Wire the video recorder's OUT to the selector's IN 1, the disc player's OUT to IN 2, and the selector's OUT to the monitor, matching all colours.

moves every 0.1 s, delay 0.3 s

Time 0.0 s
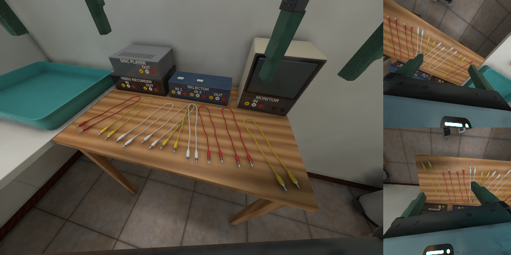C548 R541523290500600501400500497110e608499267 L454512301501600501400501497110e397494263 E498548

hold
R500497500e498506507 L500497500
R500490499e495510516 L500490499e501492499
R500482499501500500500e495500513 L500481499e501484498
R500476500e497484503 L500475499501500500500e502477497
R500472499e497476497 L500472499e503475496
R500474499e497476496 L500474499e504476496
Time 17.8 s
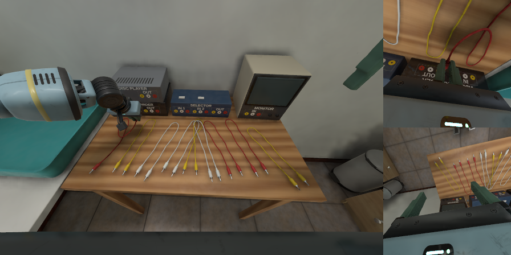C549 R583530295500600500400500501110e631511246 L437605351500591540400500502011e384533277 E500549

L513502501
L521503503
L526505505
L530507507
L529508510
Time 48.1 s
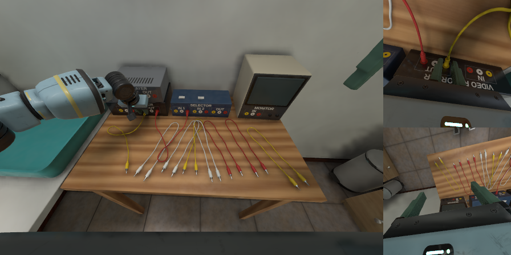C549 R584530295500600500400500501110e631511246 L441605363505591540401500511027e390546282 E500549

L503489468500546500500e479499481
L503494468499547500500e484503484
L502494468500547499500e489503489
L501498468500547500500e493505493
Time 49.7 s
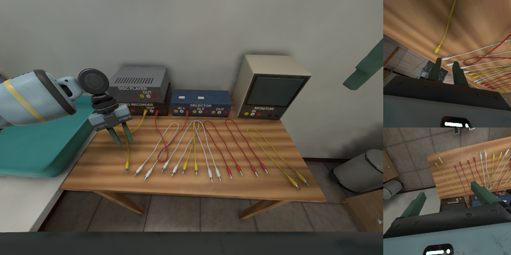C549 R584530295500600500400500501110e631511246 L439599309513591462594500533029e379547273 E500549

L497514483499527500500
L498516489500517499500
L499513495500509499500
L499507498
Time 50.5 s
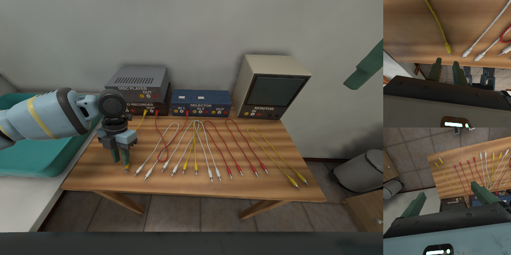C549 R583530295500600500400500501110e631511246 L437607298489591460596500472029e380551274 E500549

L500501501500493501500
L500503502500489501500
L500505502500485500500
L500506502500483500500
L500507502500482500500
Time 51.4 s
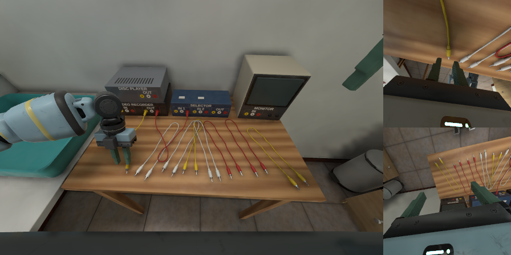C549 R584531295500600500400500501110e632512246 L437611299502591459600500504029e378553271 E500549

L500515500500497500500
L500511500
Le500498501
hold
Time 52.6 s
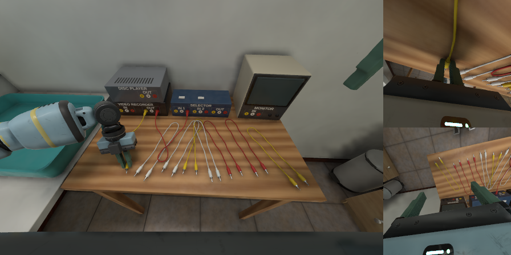C549 R583530295500600501400500501110e631511246 L437619300508591460598500520011e377555270 E500549

L507475508500489500500
L514467515500477500500
L521469523500466500500
L525476528500459500500e503490504
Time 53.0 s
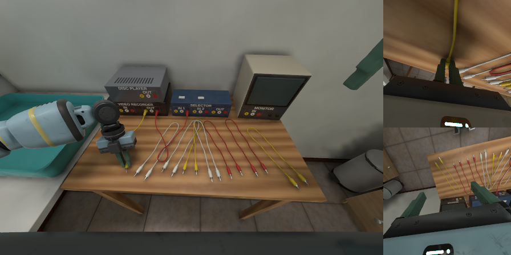C549 R584530295500600500400500501110e631511246 L438615300510591461597500524010e377553270 E500549

L526485529500455500500e502492503
L526489530500454500500e502494503
L525494529500454500500
L524495530501454500500
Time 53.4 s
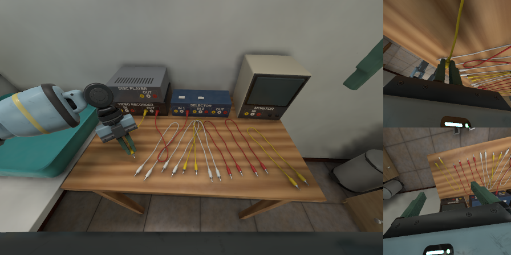C549 R583530295500600500400500501110e631511246 L446604309525591468578500563010e377550271 E500549

L524498530501454500500
L523499530500454500500e511495510
L522501529500455499500e512493511
L521502529500456499500
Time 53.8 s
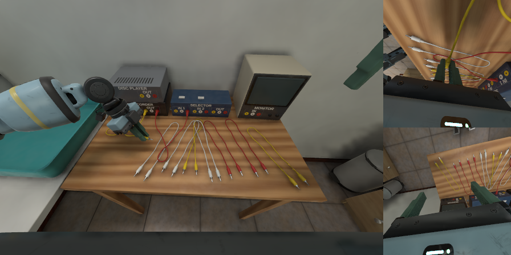C549 R584530295500600500400500501110e631511246 L458600323540592495512500599010e380548274 E500549

L520504528500456500500
L519504529500456500500
L518506529500456500500e534497522
L518508531500455500500e539499522
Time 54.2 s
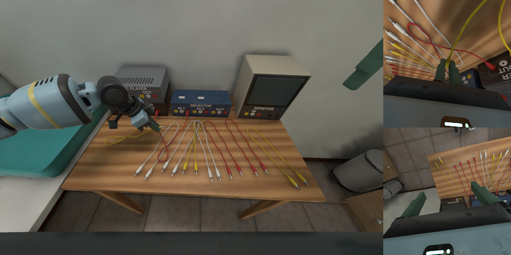C549 R584530295500600500400500501110e631511246 L467601336535591521448500586010e387546280 E500549

L517510531500458500500e545503522
L514514531500465500500e544507518
L510515528500474500500e538508513
L505513522500484500500
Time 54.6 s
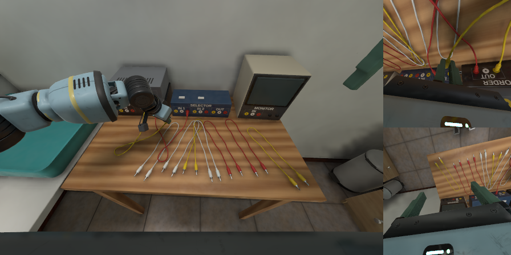C549 R583530295500600501400500501110e631512246 L475604349515591538407500537010e404547289 E500549

L502510514500493500500
L500505506
hold
L500500500
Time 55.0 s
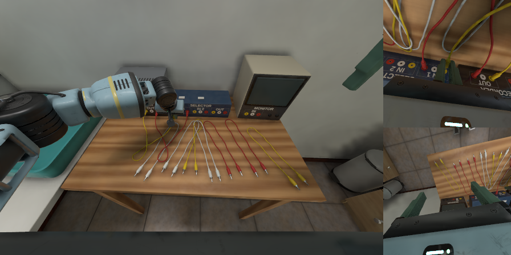C549 R583531295500600500400500501110e631512246 L479609359502592540400500506010e415549293 E500549

L500500500
L500500501
L500500504
L501500506
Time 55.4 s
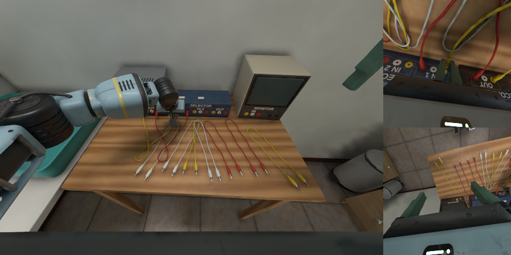C549 R583530295500600500400500501110e632512246 L479610361502591540400500504010e417550293 E500549

L501500506
L501500505
L500500505
L500500505
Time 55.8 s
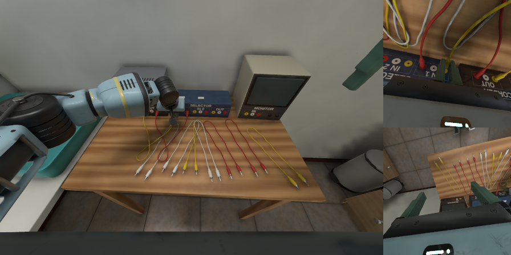C549 R584530295500600500400500501110e632512246 L480610362502592540400500504010e418550294 E500549

L500500506501499500500
L500500506
L500500505501500500500
hold
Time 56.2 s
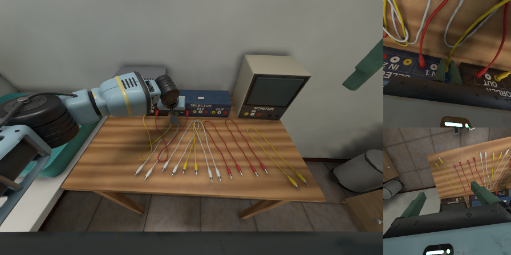C549 R584530295500600500400500501110e632512246 L480611364502592540400500504010e419551294 E500549

hold
hold
L500500506502500500500
L500501509503500500500
L500501512505500500500
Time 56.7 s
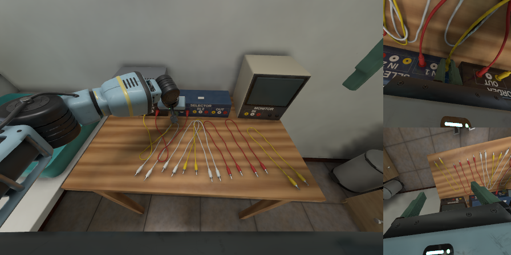C549 R584530295500600501400500501110e632512246 L480611365501592540400500504010e420551294 E500549

L501501514507500499500
L500501514507500499500
L500501512
L500500512501500500500
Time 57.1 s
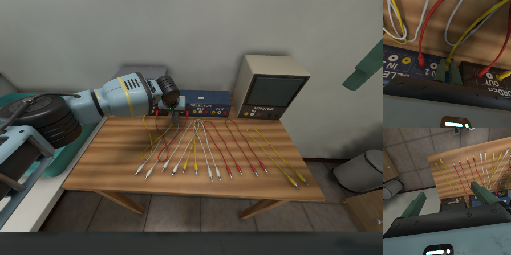C549 R584530295500600501400500501110e632512247 L480611367501590544400500503011e421552295 E500549

L500499511497500500500
hold
hold
hold
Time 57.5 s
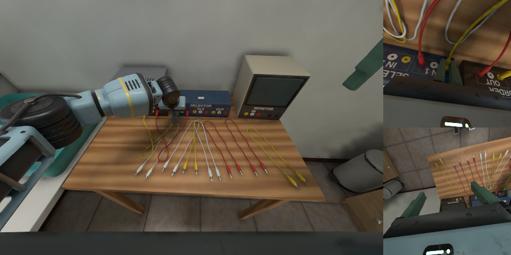C549 R584530295500600501400500501110e632512247 L480611368501591542400499503011e421552295 E500549

L500500507502500499500
L500499504
L500499501
L500499499501500500500e497496500
L500499498
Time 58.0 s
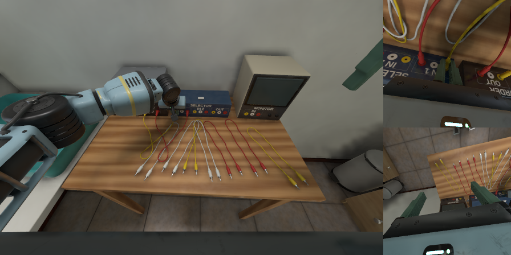C549 R584530295500600501400500501110e632512246 L480611367501592540400500503010e422552295 E500549

hold
hold
L500499498500500500511
hold
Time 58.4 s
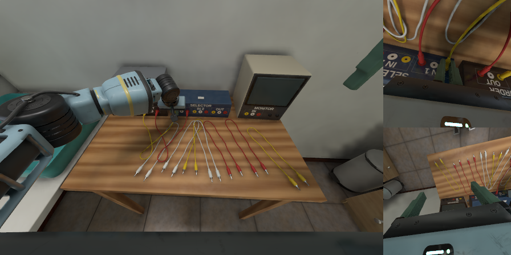C549 R584530295500600500400500501110e631511246 L480610366501591541400500503011e421550294 E500549

hold
L500500500
L500499500500501500500
L500491494500504500500
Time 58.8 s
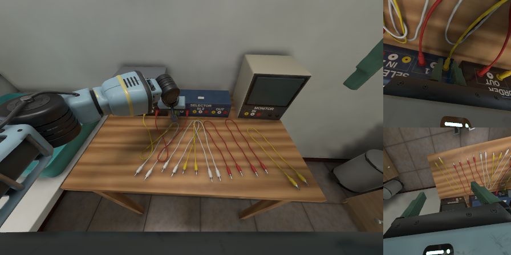C549 R583530295500600501400500501110e631511246 L480610366501591541400500503022e421550294 E500549

L498482487500509500507
L496476478500521500500
L494477471500535500500
L492482468500543500500e458492485
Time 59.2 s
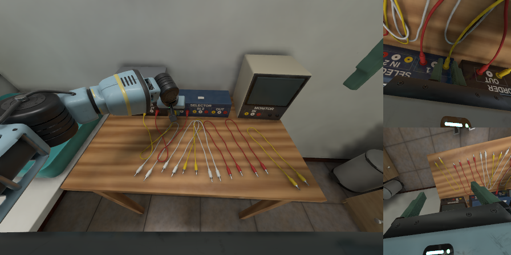C549 R583530295500600500400500501110e631511246 L479606363504591541401500510022e417548293 E500549

L490487467499547500500e461495483
L490491466499548500500e466500483
L490495467500549500500e473505485
L490497467500549500500e482506489
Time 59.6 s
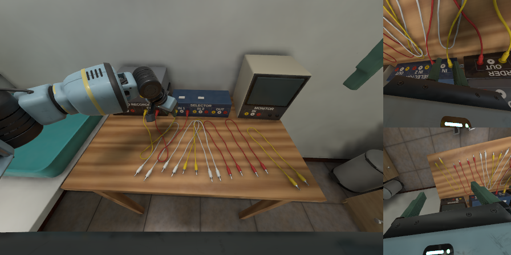C549 R584530295500600500400500501110e632512246 L477599352522591534417499556029e404546289 E500549

L489497467499548500500e487506491
L488499467499548500500e490506493
L487501467500549500500e496506497
L485501468500549500500e499504499
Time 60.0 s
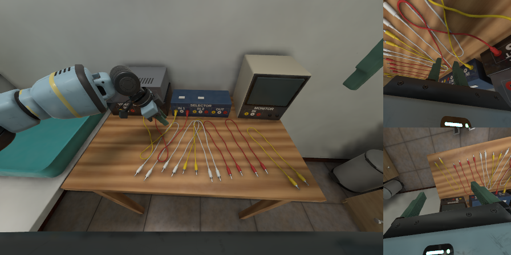C549 R583530295500600501400500501110e632512246 L472597338539591511475499597029e392547283 E500549

L485501468500548500500e502503501
L484503468500548500500e503502502
L484502468500549500500e504500503
L483504468500549501500e504500503
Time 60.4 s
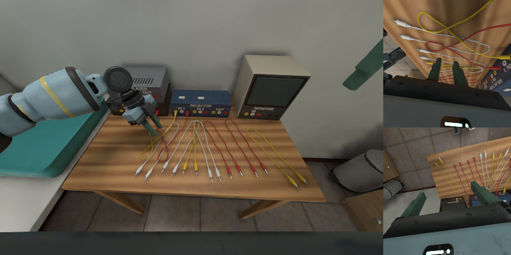C549 R584531295500600500400500501110e632512246 L465597322535591479553500585029e389549281 E500549

L483505470500548501500e504501503
L483506471500548500500e503501502
L483509472499547500500e502502501
L484512476499541500500e499501499
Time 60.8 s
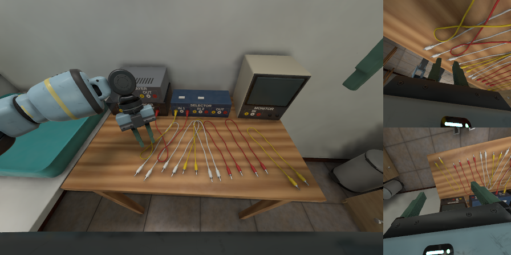C549 R584530295500600500400500501110e631511246 L458598309512592462596500529029e390549282 E500549

L487514480500534500500e498495499
L491515486500523500500e499495500
L495515492500514500500
L498510497
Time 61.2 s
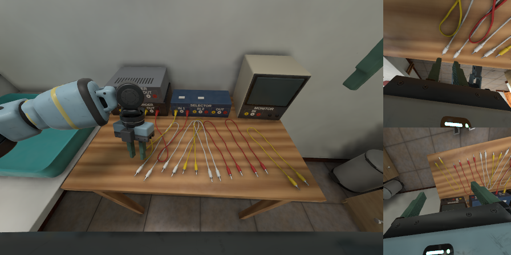C549 R583530295500600500400500501110e631512246 L452603299489591461597500474029e391550282 E500549

L500503499500502500500
hold
hold
L500505500500501500500
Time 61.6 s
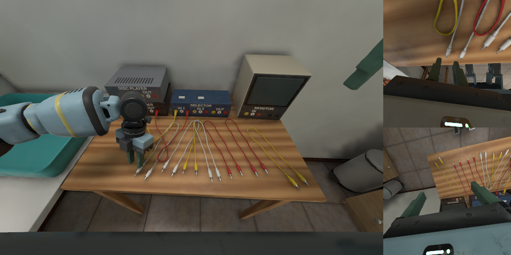C549 R584530295500600500400500501110e631511246 L450607296482591464590500457029e390549282 E500549

L500510500500502500500
L500516499500502500500
L500519499500502500500
L500519500
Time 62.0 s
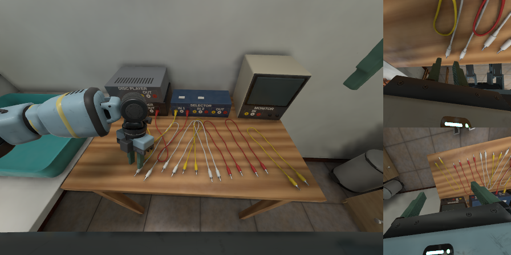C549 R583530295500600500400500501110e631511246 L450610296481591464589500455029e391551282 E500549

L500516500
L500512500
L500508500
L500504500
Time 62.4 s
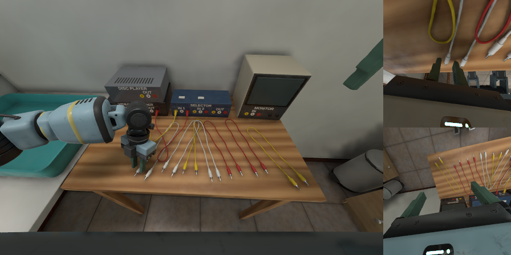C549 R583530295500600500400500501110e631511246 L450617296481591464588500453029e392555282 E500549

hold
hold
L500502500500500500472
hold
hold
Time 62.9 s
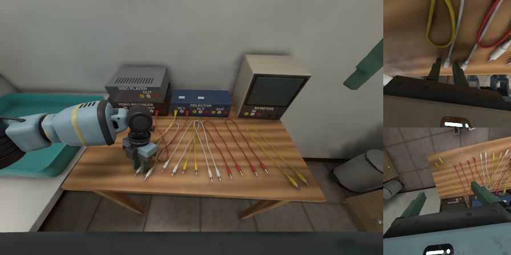C549 R583530295500600501400500501110e631511246 L450619296481591464588500453028e392556282 E500549

hold
L499501500
L499492501500498500500
L499481504500493500500e496488499
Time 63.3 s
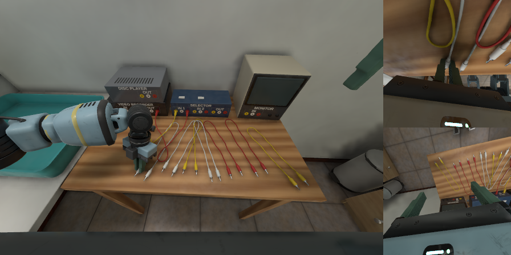C549 R583530295500600500400500501110e631511246 L450619296481591464588500453011e392556282 E500549

L501472510500481500500e494484498
L502469516500469500500e493486497
L503474520500461500500e491491495
L503481523500456500500e489494493
